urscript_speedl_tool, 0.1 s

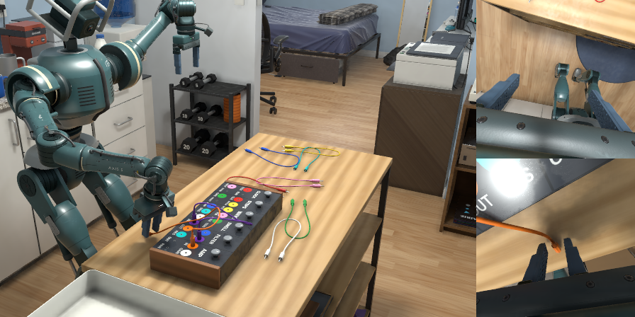R -243 787 1267, -19 97 16, -63 0 -77, 27. L -181 469 1867, 0 100 0, -45 0 -89, 110. Base. Camera 1621, 0 41 91, 100 -1 0

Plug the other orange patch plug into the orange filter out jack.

speedl(in_tool([0.001, -0.006, 0.061, 0.00, 0.00, 0.00]), a=5) # right
rq_move(192) # right
speedl(in_tool([0.000, 0.000, 0.000, 0.00, 0.00, 0.00]), a=5) # left
rq_move(0) # left
set_base([0.000, 0.000, 0.00])
